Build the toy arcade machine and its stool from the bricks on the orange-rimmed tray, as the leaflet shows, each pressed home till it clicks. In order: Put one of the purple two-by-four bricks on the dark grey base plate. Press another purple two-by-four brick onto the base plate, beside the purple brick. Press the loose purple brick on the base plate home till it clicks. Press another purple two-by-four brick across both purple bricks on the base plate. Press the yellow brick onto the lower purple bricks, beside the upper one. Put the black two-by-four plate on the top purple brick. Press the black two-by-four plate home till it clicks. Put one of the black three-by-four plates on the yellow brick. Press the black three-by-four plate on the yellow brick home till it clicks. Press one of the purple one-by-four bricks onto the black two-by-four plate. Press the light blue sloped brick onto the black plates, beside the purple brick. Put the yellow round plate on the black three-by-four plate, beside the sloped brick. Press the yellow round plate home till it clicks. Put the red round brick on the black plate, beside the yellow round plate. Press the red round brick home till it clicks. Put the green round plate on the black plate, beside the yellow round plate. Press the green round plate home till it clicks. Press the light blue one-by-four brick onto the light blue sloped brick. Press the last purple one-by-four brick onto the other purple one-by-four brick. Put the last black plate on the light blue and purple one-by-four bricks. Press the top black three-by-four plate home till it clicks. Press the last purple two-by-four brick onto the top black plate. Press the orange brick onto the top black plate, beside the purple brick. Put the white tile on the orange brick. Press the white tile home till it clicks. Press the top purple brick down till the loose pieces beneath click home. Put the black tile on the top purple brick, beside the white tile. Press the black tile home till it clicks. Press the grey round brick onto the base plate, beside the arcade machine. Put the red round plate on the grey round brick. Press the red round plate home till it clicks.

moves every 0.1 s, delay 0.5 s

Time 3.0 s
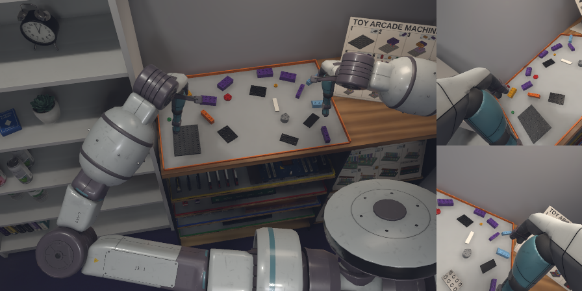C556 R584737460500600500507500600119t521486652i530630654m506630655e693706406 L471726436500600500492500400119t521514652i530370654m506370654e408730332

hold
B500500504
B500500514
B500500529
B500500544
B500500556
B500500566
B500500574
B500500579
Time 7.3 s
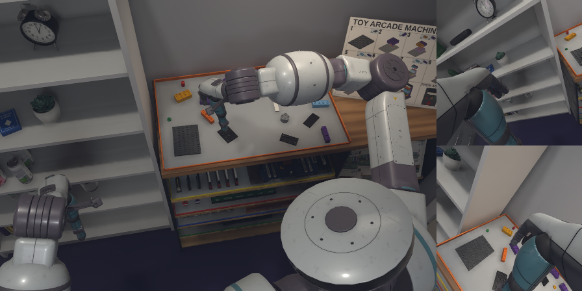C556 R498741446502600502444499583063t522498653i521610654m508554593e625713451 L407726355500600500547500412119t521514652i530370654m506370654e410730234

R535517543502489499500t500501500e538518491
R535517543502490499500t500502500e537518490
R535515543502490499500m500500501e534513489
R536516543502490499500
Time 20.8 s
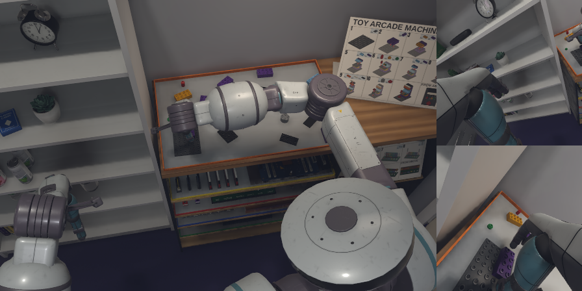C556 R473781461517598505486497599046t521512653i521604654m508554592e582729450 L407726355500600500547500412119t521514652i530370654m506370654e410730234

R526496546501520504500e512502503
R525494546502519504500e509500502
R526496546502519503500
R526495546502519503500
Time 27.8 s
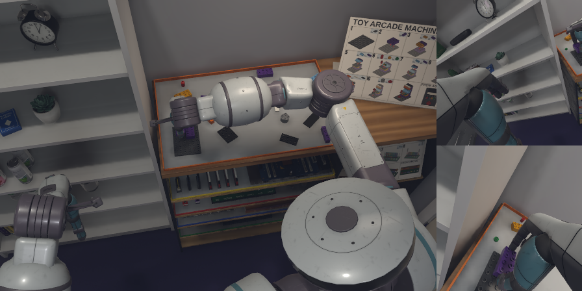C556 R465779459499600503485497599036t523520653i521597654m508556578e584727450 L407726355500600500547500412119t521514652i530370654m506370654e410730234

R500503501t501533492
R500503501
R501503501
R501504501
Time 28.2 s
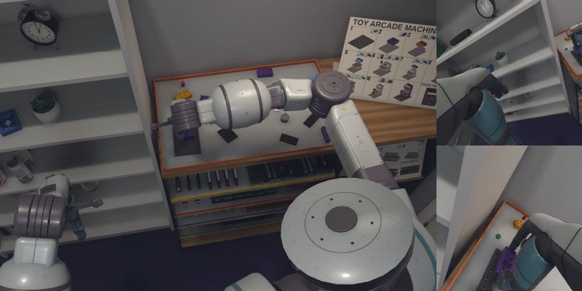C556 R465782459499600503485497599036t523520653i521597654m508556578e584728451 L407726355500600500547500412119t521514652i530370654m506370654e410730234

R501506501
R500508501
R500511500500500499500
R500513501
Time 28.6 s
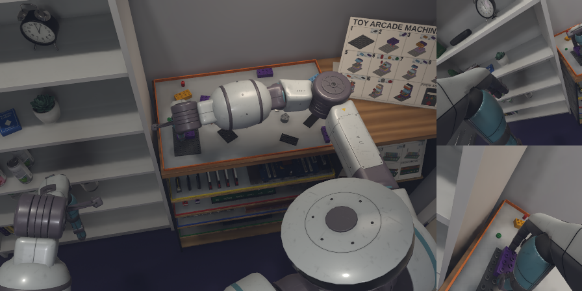C556 R465783459499600503485497599036t523520653i521597654m508556578e585729451 L407726355500600500547500412119t521514652i530370654m506370654e410730234

R501516501
R501518501
R501519501
R501520501
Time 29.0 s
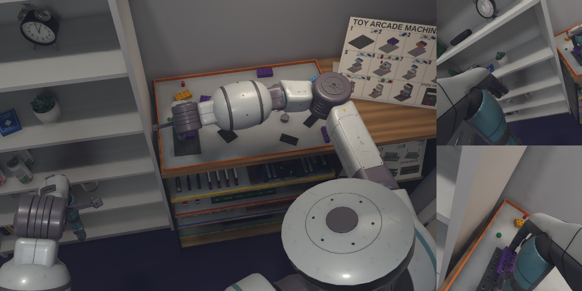C556 R465784459498600503485497599036t522520653i521597654m508556578e585729451 L408725355500600500547500412119t521514652i530370654m506370654e410730234

hold
R500517501
R500512501e500500500
R501507501
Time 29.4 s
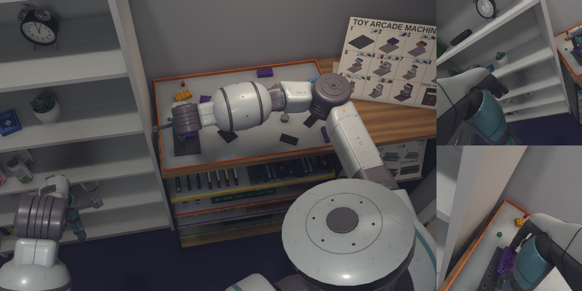C556 R465785459498600503485496599036t522520653i521597654m508556578e585730451 L408725354500600500547500412119t521514652i530370654m506370654e410730234

R501502501
R501500501
R501500501
hold
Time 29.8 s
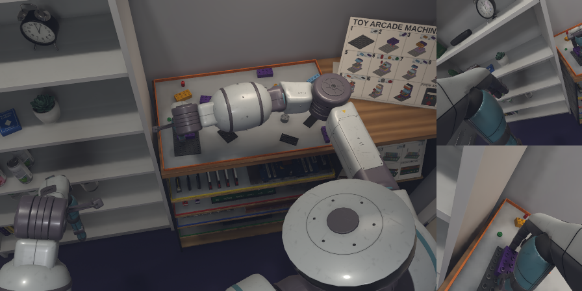C556 R465785459498600503485496599036t522520652i521597654m508556578e585730451 L408725354500600500547500412119t521514652i530370654m506370654e410730234

hold
hold
hold
hold
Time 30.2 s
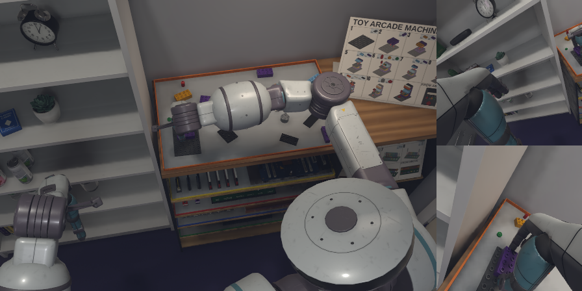C556 R465784460499600503485497599036t522520653i521597654m508556578e585729451 L407726355500600500547500412119t521514652i530370654m506370654e410730234

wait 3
Rt501517498i502483498
Rt501500500i500499500
Rt500499500i500501500
R500501500
Rt500500499i500501500
Rt500499500
Rt500496500i500504500m500500501
Rt499493500i500507500m500499506
Rt499495500i500505500m500499507
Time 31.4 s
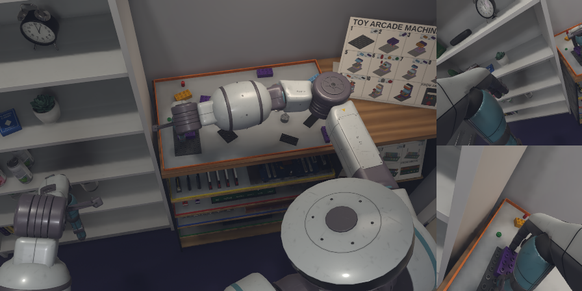C556 R465784460499600503485497599040t522517653i521599654m508556578e585729451 L407726355500600500547500412119t521514652i530370654m506370654e410730234

Rt499498500i500501500m500500507
R500496500i500498500m500500508
R500489500m500500507
R503482496498500500500m500499505
R509479490495500499500m500500503
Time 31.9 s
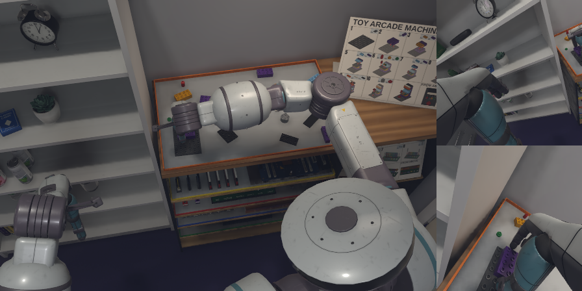C556 R465785460499600503485497599048t522512653i521605654m508555583e585729451 L407726355500600500547500412119t521514652i530370654m506370654e410730234

R514482484493500499500e512491502
R517489482492500499500e511494502
R515495484492500499500t500501500e510498502
R511498488493500498500
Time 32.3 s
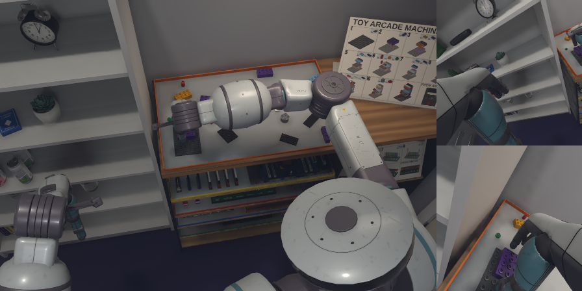C556 R466781459499600502485498599047t521512653i521603654m508555592e585728451 L407726355500600500547500412119t521514652i530370654m506370654e410730234

R506501492
R503503496498500499500
R501504499
R500503501
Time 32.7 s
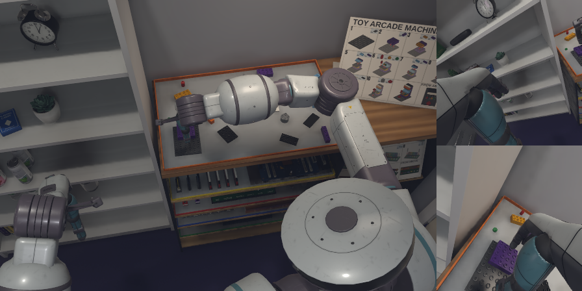C556 R472776452500600492485508599047t521512653i521603654m508555593e590726452 L408726355500600500547500412119t521514652i530370654m506370654e410730234

R500505501
R500507500
R500509500
R500509500
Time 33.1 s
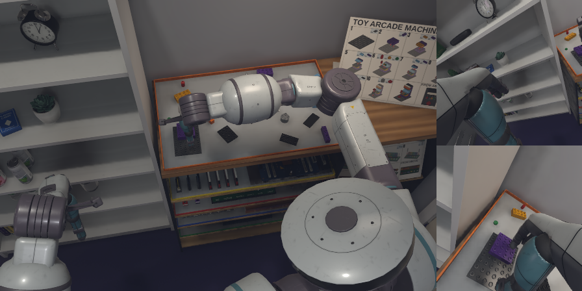C556 R473776450501599489485511598046t521512653i521603654m508555593e591726452 L407726355500600500547500412119t521514652i530370654m506370654e410730234

R500509500
R500510500
R500512500
R500516500t500500501i501503501
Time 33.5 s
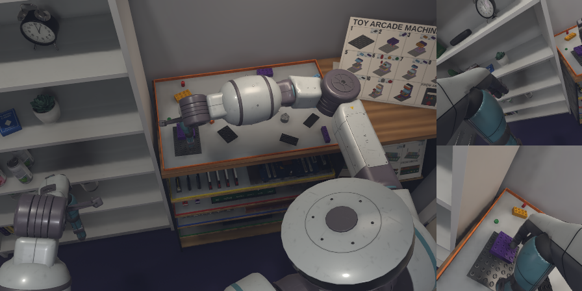C556 R473779450501599489485512598046t521512653i521603654m508555593e591728452 L407726355500600500547500412119t521514652i530370654m506370654e410730234

R500517501
Ri501504501
R500514501i501505501
R500508500i501506501e500500500
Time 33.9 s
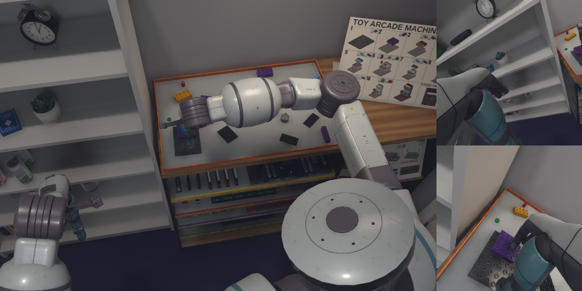C556 R473780450501600490485510598045t521512653i521601654m508555593e591729452 L408725355500600500547500412119t521514652i530370654m506370654e410730234

R500503500i501507501
R500498501
R500496501i501507500
hold
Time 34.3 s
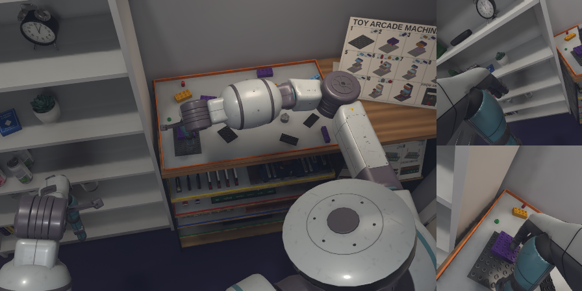C556 R473780450500600492485508599044t521512654i521600654m508555593e591729452 L408725354500600500547500412119t521514652i530370654m506370654e410730234

Ri500503499
hold
Ri499500500
Ri499497500
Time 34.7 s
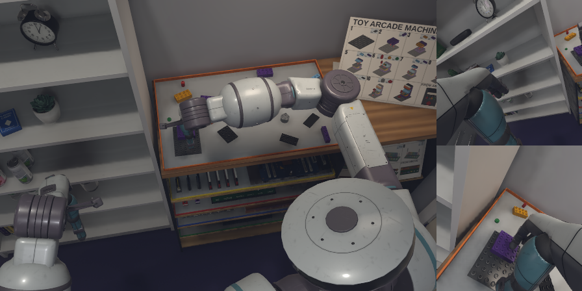C556 R473779450501599490485510598047t521512654i522605655m508555593e591728452 L407726355500600500547500412119t521514652i530370654m506370654e410730234

R500503500i499496500
R500506500
R500508500
R500509500
R500511500
R500514500
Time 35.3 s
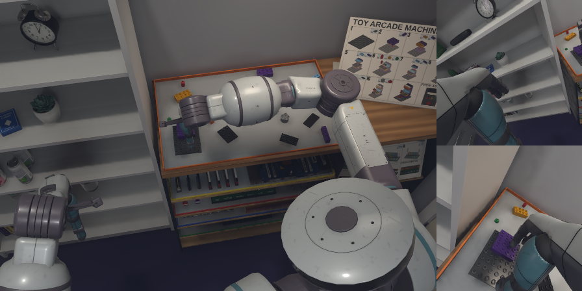C556 R473779450501599489485512598047t521512654i521606655m508555593e591728452 L407726355500600500547500412119t521514652i530370654m506370654e410730234

R500515500
R500517499i501500501
R501517499
R501518499i502500501
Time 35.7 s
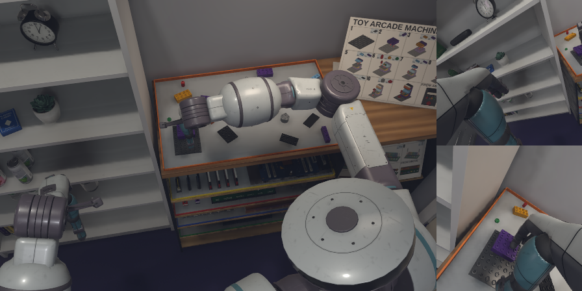C556 R473780450501599490485510598046t521512654i521604654m508555593e591729452 L408725355500600500547500412119t521514652i530370654m506370654e410730234

R500519500
hold
hold
Ri502501501
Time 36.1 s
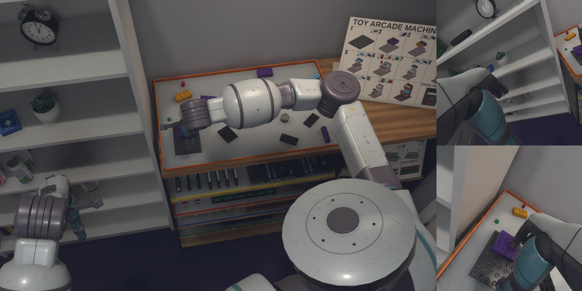C556 R473780450500600492485508599046t521512654i520603654m508555593e591729452 L408725354500600500547500412119t521514652i530370654m506370654e410730234

hold
hold
R500513500
R500508500i502501502
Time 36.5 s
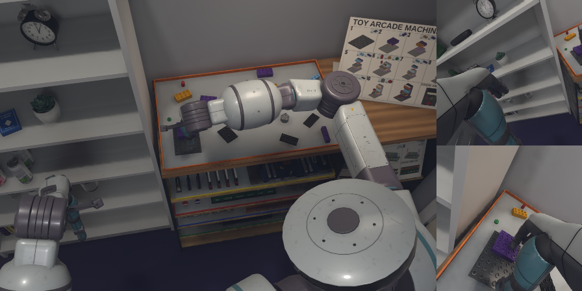C556 R473781450500600494486506599046t521512654i521602654m508555593e591729452 L408725354500600500547500412119t521514652i530370654m506370654e410730234

R500503500i502501502
R499500500
R499500499
Ri500501500
Ri500501499
R499502500
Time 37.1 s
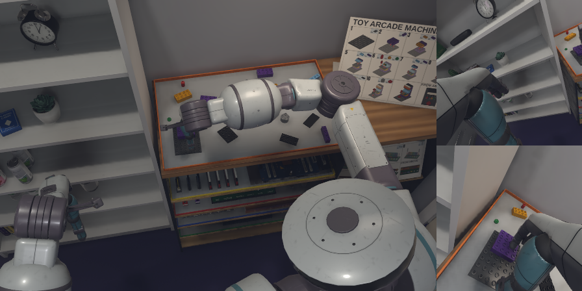C556 R474780450501600492485508599046t521512654i522603655m508555593e591729452 L408726355500600500547500412119t521514652i530370654m506370654e410730234

Ri500500499
hold
R500497500t500497500i500504500
R500488500
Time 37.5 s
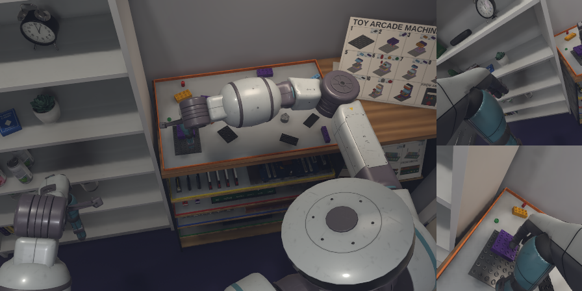C556 R474779450501599490486511598047t521512654i522604656m508555593e591729452 L408725355500600500547500412119t521514652i530370654m506370654e410730234

R505482504500497500500
R514482510501492499500i499500500e521489503
R525487518501486499500t500503500i499497500e535492505
R531492523501482499500t500504500i499496500e545498506
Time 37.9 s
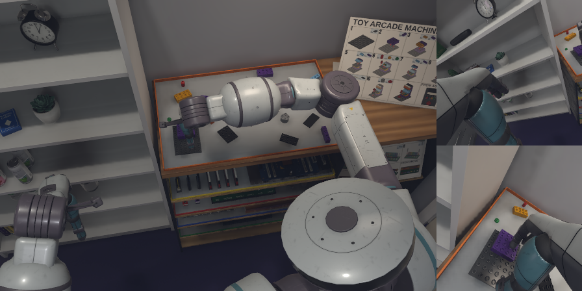C556 R474779450502599489485511598047t521512654i522605655m508555593e591729452 L408726355500600500547500412119t521514652i530370654m506370654e410730234

R534496525502481499500i500496500e550503505
R535500525502481499500t500501500i500498500e550505503
R534499525502481499500t501512499i502488499m500500497e549505501
R535501525502480499500t500501500i500499500m500499500e549506499
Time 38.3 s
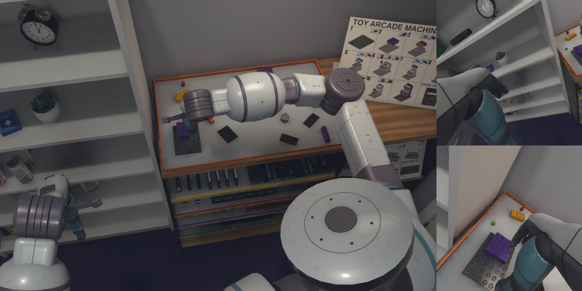C556 R478773453504599490476510596050t521510654i521607655m508555593e598725453 L407726355500600500547500412119t521514652i530370654m506370654e410730234

R534500527502480499500t501510499i501490499m500500499e549506497
R534500528502481500500t499495500i499505500m500500502
R533500530502481500500m500500501
R533502533502481500500
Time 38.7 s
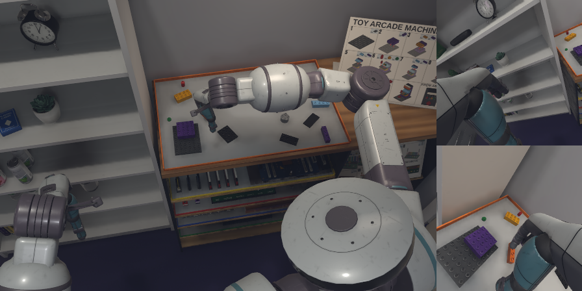C556 R493772463508600495451508587043t521515654i521601655m508555592e617727454 L407726355500600500547500412119t521514652i530370654m506370654e410730234

R532501536502481500500t500497500e536506493
R531500539503481500500
R530500540503480501500
R529499543502480501500
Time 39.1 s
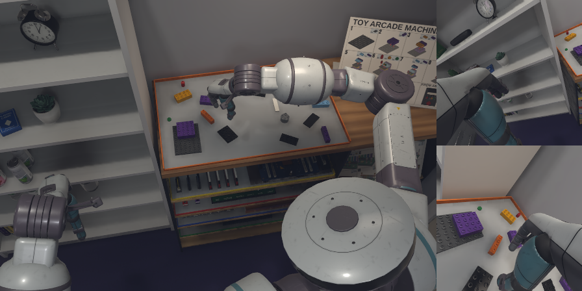C556 R506772474509600501429506570040t521517653i521600654m508554593e635730452 L408726355500600500547500412119t521514652i530370654m506370654e410730234

R529501546502481501500
R528501548503481501500e510507497
R528501550503481501500e506506498
R527501550503480501500e498506501
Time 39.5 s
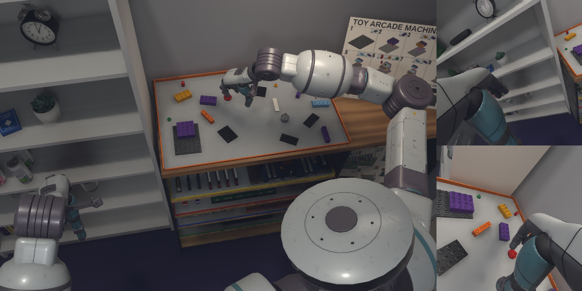C556 R519772489508599508413504549043t521514653i521602654m508554593e649733449 L407726355500600500547500412119t521514652i530370654m506370654e410730234

R526501548502481501500e493508502
R525501546502482501500e487508504
R522500540502484501500e484506505
R519501534502487501500e484504505
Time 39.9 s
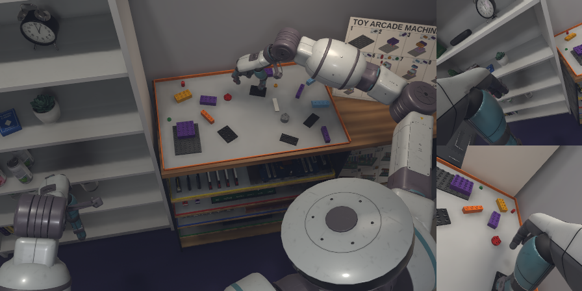C556 R531772508504599513403501524043t521514653i521602654m508554593e653736447 L407726355500600500547500412119t521514652i530370654m506370654e410730234

R514500525502490500500e486500504
R510500518501493500500
R505500510501496500500
R502501505
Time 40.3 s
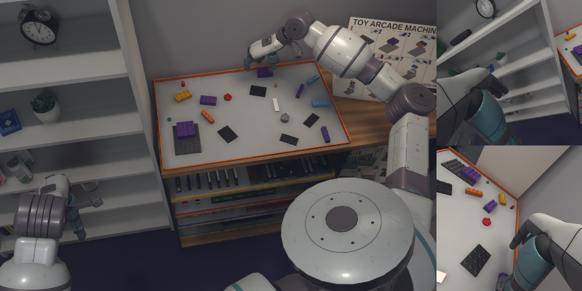C556 R541772527498599516400499498043t521514653i521602654m508554593e649739448 L407726355500600500547500412119t521514652i530370654m506370654e410730234

hold
hold
hold
hold
